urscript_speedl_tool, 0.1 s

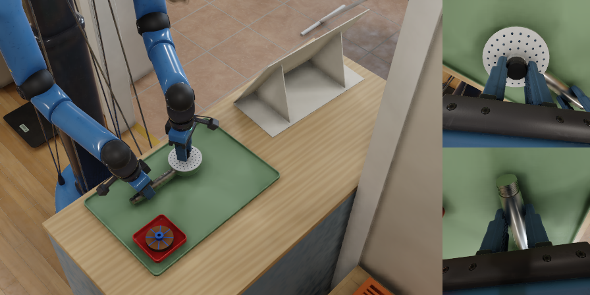R -227 1355 1010, 22 95 21, -69 0 72, 27. L -119 1311 1114, -1 100 0, -30 0 -95, 29. Base. Camera 1379, -1 76 65, 100 1 0

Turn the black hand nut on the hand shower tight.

speedl(in_tool([0.000, 0.000, 0.000, 0.00, 0.00, 0.00]), a=5) # right
rq_move(254) # right
speedl(in_tool([0.000, 0.000, 0.000, 0.02, 0.00, 2.26]), a=5) # left
rq_move(254) # left
set_base([0.000, 0.000, 0.00])
